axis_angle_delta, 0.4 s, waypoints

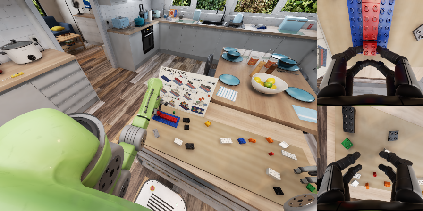R 476 -522 108, 0 0 -100, -38 93 0, 43, tips 18 -30 147, 18 29 147, -18 29 147, -18 -30 147. L 526 284 50, 0 0 -100, -100 -7 0, 26, tips 19 20 147, 18 -22 147, -18 -6 142, -18 6 142. Base. Camera 103 35 675, 59 31 -75, 46 -89 0

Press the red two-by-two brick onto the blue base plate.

right thumb: 0.0 0.0 0.0; index: 0.0 0.0 0.0; middle: 0.0 0.0 0.0; ring: 0.0 0.0 0.0
left position: 0.1 -0.3 -0.5; rotation: -0.44 -0.13 -0.89 0.9; gripper: 1.1; thumb: 0.0 -1.8 -0.7; index: -0.1 2.6 -1.0; middle: 0.0 0.8 -0.4; ring: 0.0 -0.8 -0.4
base: 0.0 0.0 0.0
